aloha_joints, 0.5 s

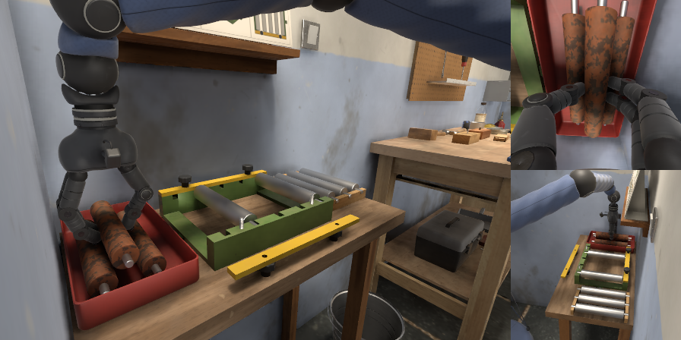R joints 114 -10 -118 68 -69 31 98, 839 247 68, 4 -2 -100, 33 94 0, 33, tips 0 -28 176, 15 27 177, -15 27 177. Torso joints 515. Base. Camera 391 475 298, 51 -81 -27, -84 -54 2
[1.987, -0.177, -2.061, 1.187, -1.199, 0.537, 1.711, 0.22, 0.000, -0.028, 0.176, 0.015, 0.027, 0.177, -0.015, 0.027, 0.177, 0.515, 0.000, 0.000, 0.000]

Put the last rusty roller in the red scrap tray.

[1.982, -0.176, -2.060, 1.189, -1.196, 0.529, 1.713, 0.27, 0.000, -0.032, 0.176, 0.015, 0.032, 0.178, -0.015, 0.032, 0.178, 0.515, 0.000, 0.000, 0.000]
